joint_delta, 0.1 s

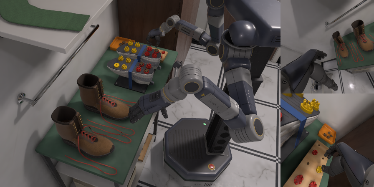R joints 8 -9 29 102 14 -58 -17, 370 -397 68, 0 -1 -100, 93 -38 0, 30, tips 15 25 124, 23 69 126, 6 69 125, -10 41 66, -21 39 59. L joints 89 70 -51 105 75 -95 3, 403 441 411, 0 0 -100, -100 0 0, 96, tips 15 12 123, 21 -106 124, 4 -106 125, -13 -107 122, -28 -104 102. Torso joints 708. Base. Camera 426 972 1144, 1 -65 -76, -100 -3 1

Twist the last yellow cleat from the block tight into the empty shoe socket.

R505452496530523510503501t500500500i500500500m500500500r500500500l500500500 L498500499499499501501500 B500500500
